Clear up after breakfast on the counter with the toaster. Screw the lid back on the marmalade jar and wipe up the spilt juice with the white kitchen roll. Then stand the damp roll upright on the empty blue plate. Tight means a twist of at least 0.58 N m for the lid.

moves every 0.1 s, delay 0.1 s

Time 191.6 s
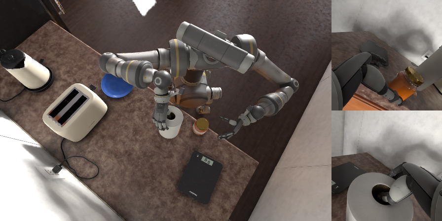C571 R502695305525592469465479409024t512519604i517555605m503556605r489552602l477553592e433686376 L570732309404523516515498599081t513511603i518411604m503410605r489410602l477415587e678738371

R512503518501501500500
R508502512501501500500
R504501506
R501500502
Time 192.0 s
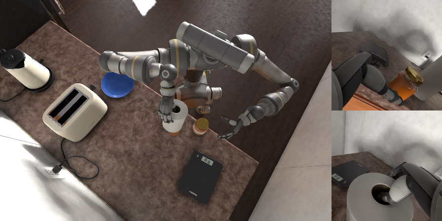C571 R507697312525592469463479409024t512519604i517555605m503556605r489552602l477553592e433683376 L570732309404523516515498599081t513511603i518411604m503410605r489410602l477415587e678738371

hold
hold
R501505501
R501510501
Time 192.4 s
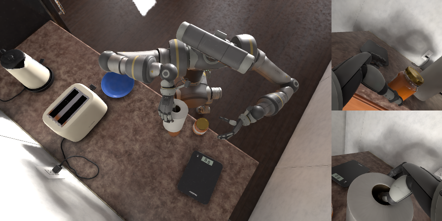C571 R507697312525592469463480409024t512519604i517555605m503556605r489552602l477553592e434683376 L570732309404523516515498599081t513511603i518411604m503410605r489410602l477415587e678738372

R500510498500501501500
R498506494
R495503487500500500500
R492501481
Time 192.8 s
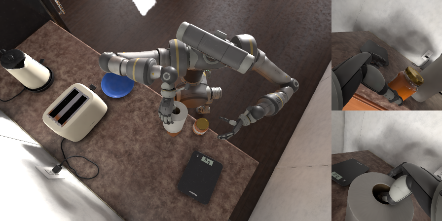C571 R507701311524592469463479409024t512519604i517555605m503556605r489552602l477553592e433684376 L570732309404523516515498599081t513511603i518411604m503410605r489410602l477415587e678738371

R491500477
R491500477
R491500477
R491499479e500504494
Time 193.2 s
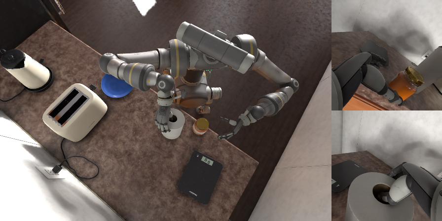C571 R503701301524592469463480409024t512519604i517555605m503556605r489552602l477553592e433685374 L570732309404523516515498599081t513511603i518411604m503410605r489410602l477415587e678738371

R497494487e502499494
R504490498
R513489513
R518494525
